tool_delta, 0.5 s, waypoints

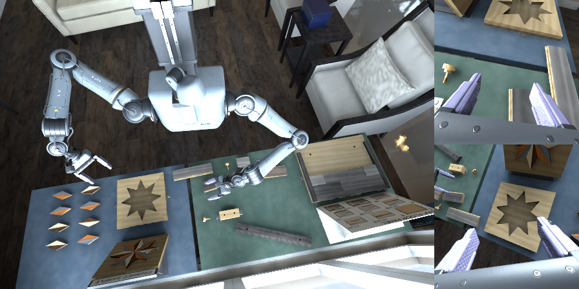R -573 987 304, 48 82 -32, -76 20 -62, 94. L -86 1239 277, -77 61 -16, -19 1 98, 79. Base. Camera 1331, -3 91 41, 100 4 0

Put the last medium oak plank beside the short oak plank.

R496497500500500500500 L497506499500500500500 B455496560
